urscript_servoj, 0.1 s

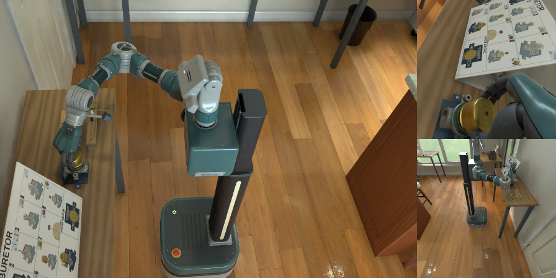R joints 89 40 -74 110 88 -66 -4, 505 9 979, 14 -2 -99, 31 95 2, 50, tips 15 12 124, 24 78 125, 6 77 125, -10 43 56, -22 42 51. Torso joints 591. Base. Camera 217 815 2193, -13 -58 -81, -99 9 9
servoj([1.5454, 0.7052, -1.2851, 1.9183, 1.5432, -1.1600, -0.0689])
rq_move(123)
set_thumb([0.015, 0.012, 0.124])
set_index([0.024, 0.078, 0.125])
set_middle([0.006, 0.077, 0.125])
set_ring([-0.010, 0.043, 0.056])
set_little([-0.022, 0.042, 0.051])
set_torso([0.591])
set_base([0.000, 0.000, 0.0000])

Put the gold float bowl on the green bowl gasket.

servoj([1.5276, 0.7116, -1.3138, 1.9283, 1.5183, -1.1264, -0.0669])
rq_move(162)
set_thumb([0.015, 0.022, 0.124])
set_index([0.023, 0.073, 0.125])
set_middle([0.006, 0.072, 0.124])
set_ring([-0.010, 0.042, 0.056])
set_little([-0.021, 0.041, 0.051])
set_torso([0.592])
set_base([0.000, 0.000, 0.0002])
